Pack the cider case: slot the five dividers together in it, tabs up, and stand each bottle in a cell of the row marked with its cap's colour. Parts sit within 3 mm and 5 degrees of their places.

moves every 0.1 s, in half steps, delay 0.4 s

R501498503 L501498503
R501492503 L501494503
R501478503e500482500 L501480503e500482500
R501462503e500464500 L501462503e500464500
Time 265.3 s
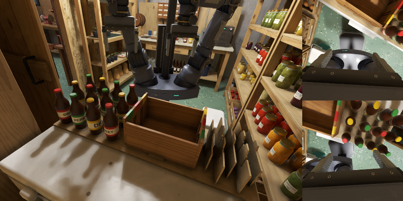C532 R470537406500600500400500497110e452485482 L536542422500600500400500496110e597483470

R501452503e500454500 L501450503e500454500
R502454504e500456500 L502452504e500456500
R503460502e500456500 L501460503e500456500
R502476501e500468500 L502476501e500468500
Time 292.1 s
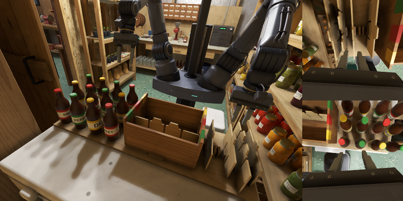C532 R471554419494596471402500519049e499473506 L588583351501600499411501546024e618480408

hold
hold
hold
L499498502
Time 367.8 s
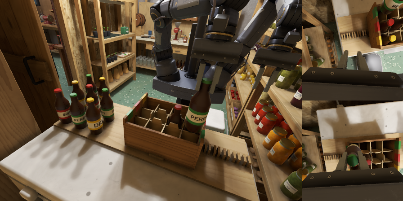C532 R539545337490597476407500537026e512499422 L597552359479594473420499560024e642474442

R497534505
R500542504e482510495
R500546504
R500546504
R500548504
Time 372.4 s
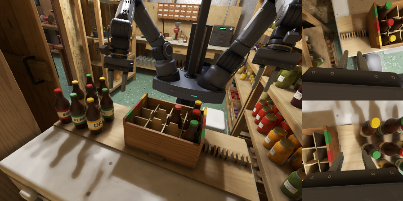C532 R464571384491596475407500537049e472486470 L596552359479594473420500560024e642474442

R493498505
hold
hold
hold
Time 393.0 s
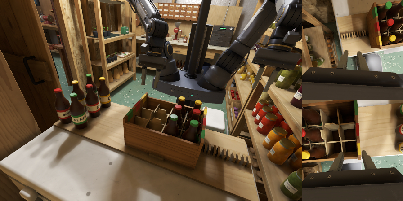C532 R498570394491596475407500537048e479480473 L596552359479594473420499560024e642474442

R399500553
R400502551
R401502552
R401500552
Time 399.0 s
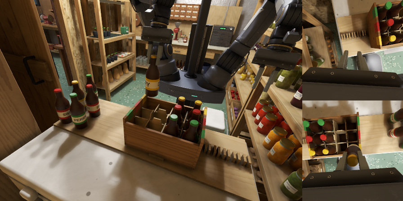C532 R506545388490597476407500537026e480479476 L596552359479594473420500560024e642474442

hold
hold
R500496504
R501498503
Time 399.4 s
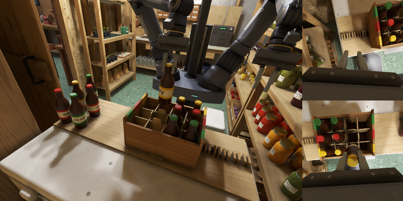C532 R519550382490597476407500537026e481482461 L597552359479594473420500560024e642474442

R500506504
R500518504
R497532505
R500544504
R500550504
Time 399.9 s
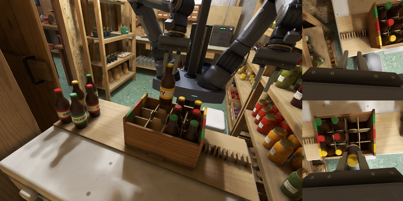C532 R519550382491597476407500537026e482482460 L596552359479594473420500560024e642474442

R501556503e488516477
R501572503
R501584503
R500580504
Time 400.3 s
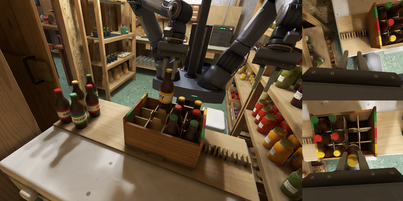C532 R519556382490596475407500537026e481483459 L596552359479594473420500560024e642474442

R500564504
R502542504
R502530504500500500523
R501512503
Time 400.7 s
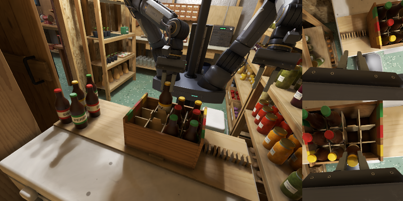C532 R519572382490596475407500537026e479487453 L596552359479594473420500560024e642474442

hold
hold
hold
hold
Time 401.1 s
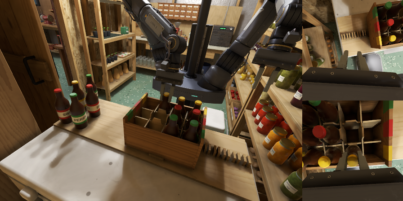C532 R519583382490596475407500537026e479489448 L596552359479594473420500560024e642474442

hold
hold
hold
R499500502
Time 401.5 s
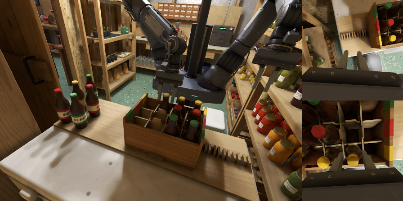C532 R519583382490596475407500537049e479489448 L596552359479594473420500560024e642474442

R496500502
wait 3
R501482503
R499462502
R489440503e493486533
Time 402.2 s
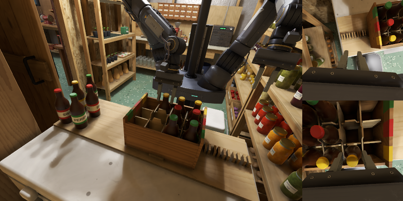C532 R519583382490597476407500537049e479490448 L596552359479594473420500560024e642474442

R473432508
R441448515
R412474521
R393496527
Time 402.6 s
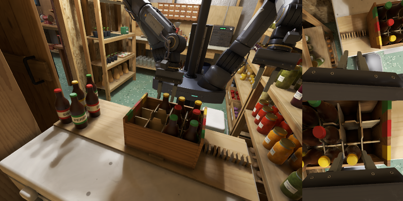C532 R519580382490596476407500537049e479488450 L596552359479594473420500560024e642474442

R386500527
R385502529e480498560
R385502529
R383502528
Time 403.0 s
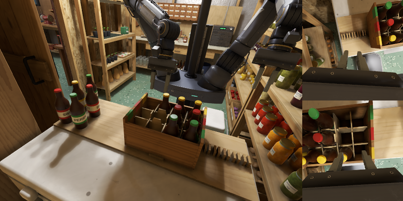C532 R508570384491597476407500537049e476485461 L597552359479594473420499560024e642474442

R383502528
R387502526
R386502527
R386502527e478516522
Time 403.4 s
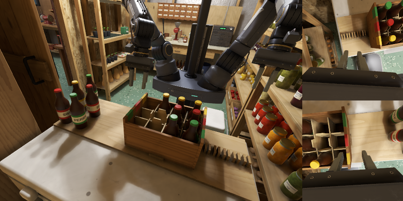C532 R485571389491597476407500537049e472484474 L596552359479594473420500560024e642474442

R385502529e473520519
R388502527e472522514
R396500526e473522510
R419500521
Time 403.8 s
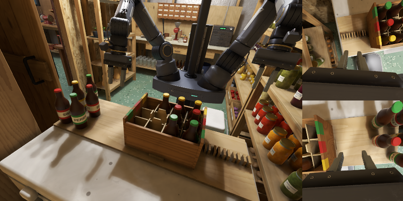C532 R461571394491597476407501537049e470485481 L596552359479594473420500560024e642474442

R448500514
R475498507
R491498504
hold
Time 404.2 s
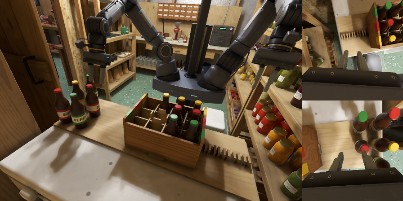C532 R437572399491597476407501537049e464489484 L596552359479594473420500560024e642474442

hold
hold
hold
R504498500
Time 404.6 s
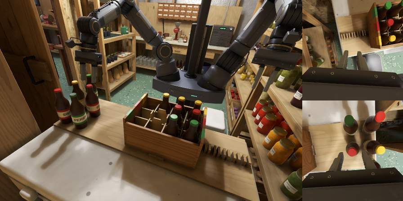C532 R430572401491597476407500537049e463491485 L596552359479594473420500560024e642474442

hold
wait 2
R499510493
R496524486
R496544486
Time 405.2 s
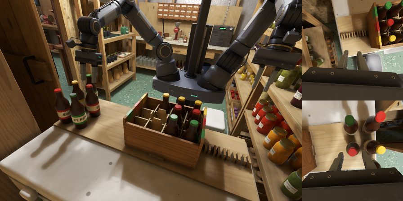C532 R430572401491597476407500537049e463491485 L596552359479594473420500560024e642474442

R499554493
R503550499
R503534502
R501516503
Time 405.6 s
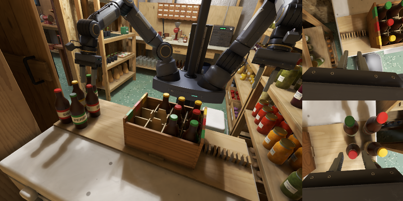C532 R430575399491597476407500537049e461492483 L596552359479594473420500560024e642474442

hold
hold
R502498501500500500460
R502498501500500500460
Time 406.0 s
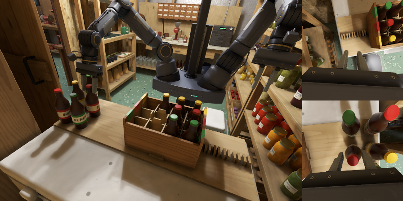C532 R430585398491597476407500537049e458496481 L596552359479594473420500560024e642474442

R502498501500500500460
R502498501500500500460
R502498501500500500471
hold
hold
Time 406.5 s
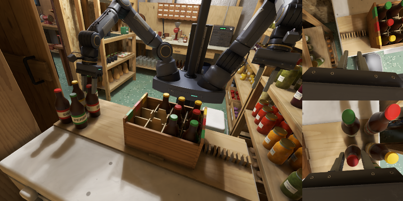C532 R430585398491597476407500537036e458496480 L596552359479594473420500560024e642474442

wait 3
R503482502
R504462500
R509428496
R519400495e527472513
R537388487
R552394481
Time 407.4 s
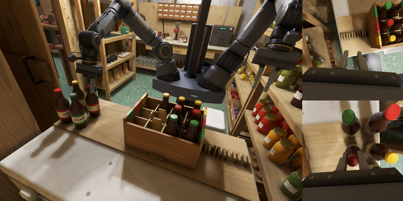C532 R430584398491597476407500537026e458496480 L596552359479594473420500560024e642474442

R571408471
R583424467
R594444464
R601456463
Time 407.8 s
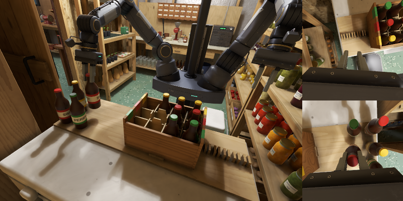C532 R433568397491597476407500537026e463491483 L596552359479594473420500560024e642474442

R604464462
R605468461e505498466
R608470460
R605472461
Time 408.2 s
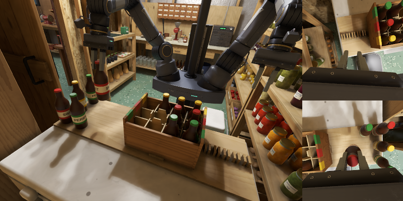C532 R449552390491597476407500537026e470485481 L596552359479594473420500560024e642474442

R605470461
R608472460
R608484460
R608498460e516514431
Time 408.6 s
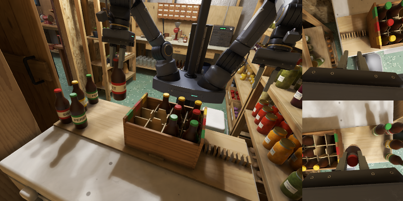C532 R470546382490597476407500537026e472484474 L596552359479594473420500560024e642473442

R600518462
R593532465
R568532477
R545518486
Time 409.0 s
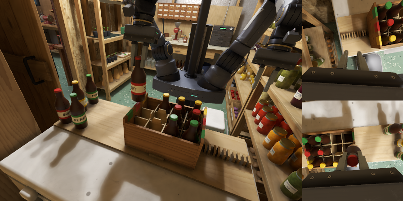C532 R492542374490597476407500537026e476484463 L596552359479594473420500560024e642473442

R518506496
R506500501
hold
hold
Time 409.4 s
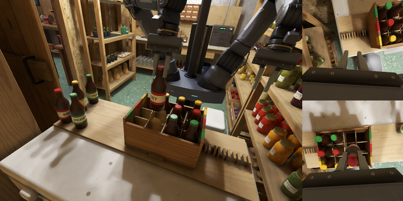C532 R510548366490597476407500537026e480488450 L597552359479594473420500560024e642474442

hold
hold
hold
R498496503
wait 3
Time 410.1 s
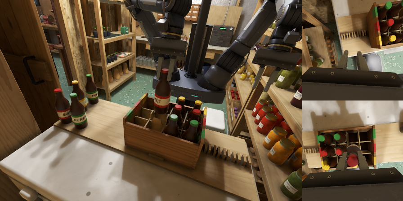C532 R513549366491597476407500537026e481488449 L596552359479594473420500560024e642473442

R500506504
R498518503
R498534503
R501542503
R501550503
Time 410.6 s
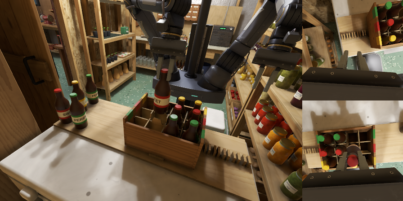C532 R513550366491597476407500537026e481488449 L596552359479594473420500560024e642473442

R501556503e489518482
R501572503e488524477
R501584503e490526473
R500580504e493524475
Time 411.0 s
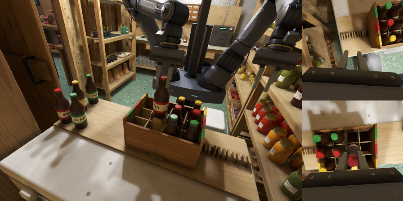C532 R512558366490596476407500537026e480489448 L596552359479594473420500560024e642473442

R500566504e495522476
R501540503
R500528504500500500523
R501512503
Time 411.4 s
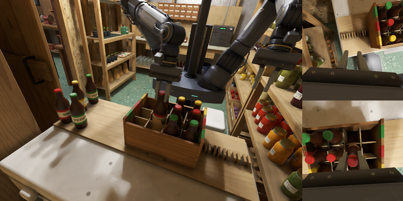C532 R512574365490596475407500537026e478493444 L596552359479594473420500560024e642474442

hold
hold
hold
hold
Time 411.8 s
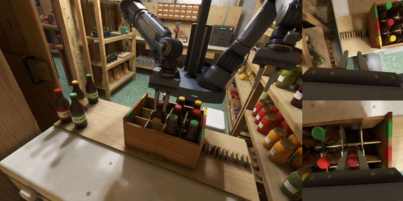C532 R512583366490596475407500537026e477497440 L596552359479594473420500560024e642474442

hold
hold
R501482503
R498462503
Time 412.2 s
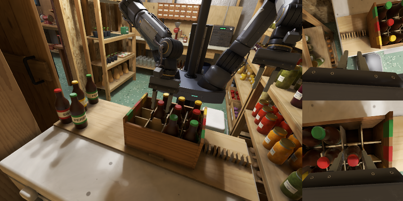C532 R512583366490596475407500537049e477497440 L596552359479594473420500560024e642474442

R488440505
R471432507
R439450511
R406476516e464496547
R385496520e458504550
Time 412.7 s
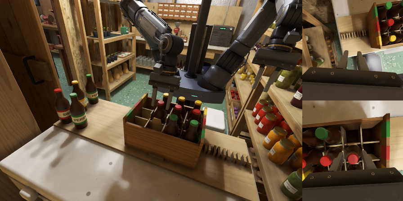C532 R512578366490596476407500537049e477495441 L596552359479594473420500560024e642474442

R383500521e462506547
R381502520e465506545
R383500519e468508540
R383502521e470512533
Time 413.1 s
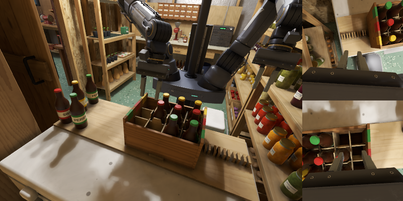C532 R498570368491597476407500537049e474492450 L597552359479594473420500560024e642474442

R383502521
R381502520
R383502519
R381502520
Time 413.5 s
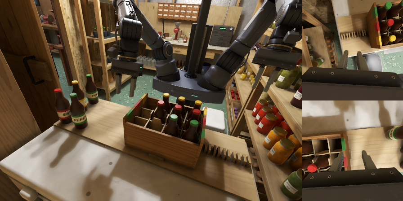C532 R474570371491597475407501537049e466493459 L596552359479594473420500560024e642474442

R385502520e469532510
R386502518e468536507
R393502518e470536499
R416500514
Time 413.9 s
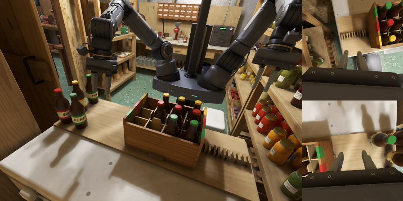C532 R449571375491597476407501537049e461497465 L596552359479594473420500560024e642474442

R446498511
R474498506501500503500
hold
hold
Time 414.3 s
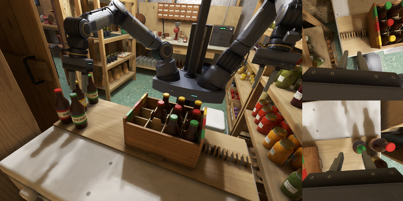C532 R426572378491597476407501537049e455503467 L596552359479594473420500560024e642474442

R503498502500500500500
R502500501
R499510493
R498522487
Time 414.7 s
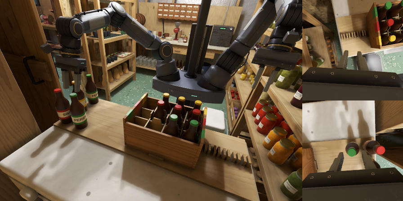C532 R421572379490597476407500537049e453506466 L596552359479594473420500560024e642474442

R500542488
R500554496
R500550500
R501536503
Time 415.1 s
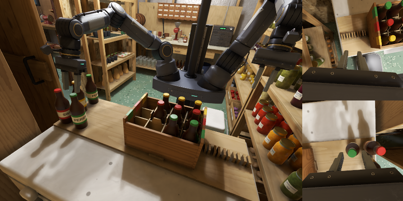C532 R421573378491597476407500537049e453506466 L596552359479594473420500560024e642474442

R502516501
hold
hold
R502498501500500500460
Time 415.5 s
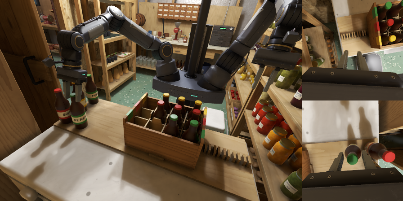C532 R421583376491597476407500537049e451510463 L596552359479594473420500560024e642474442

R501498503500500500460
R501498503500500500460
hold
R502498501500500500460
hold
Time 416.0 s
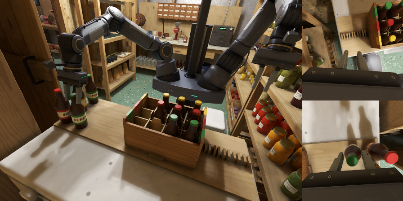C532 R421585376491597476407500537049e451511463 L596552359479594473420500560024e642474442

hold
hold
hold
hold
